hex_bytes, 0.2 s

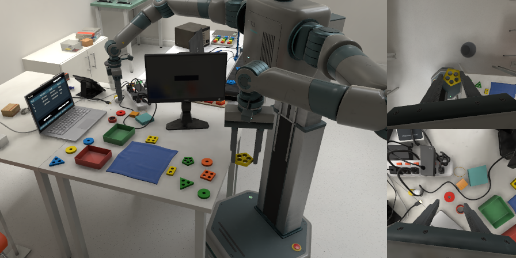R -399 845 1641, 1 100 0, 31 0 -95, 77. L 150 613 788, 0 100 0, -100 0 10, 53. Base. Camera 970, 0 54 84, 100 0 0

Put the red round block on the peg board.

7F37CF99680A8127F766B7FD8027FF800800800AAD800800800
